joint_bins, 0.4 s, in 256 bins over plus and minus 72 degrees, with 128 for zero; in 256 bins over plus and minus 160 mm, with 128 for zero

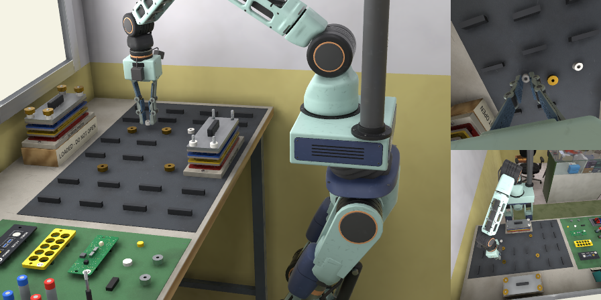R joints -1 51 -27 82 26 52 -124, 589 -159 38, 0 -1 -100, -100 -2 0, 18. Torso joints 393. Base. Camera -194 1584 776, 27 -87 -41, -96 -28 -5

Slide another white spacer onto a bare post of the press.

120 108 120 143 123 134 128 23 128 128 128 128
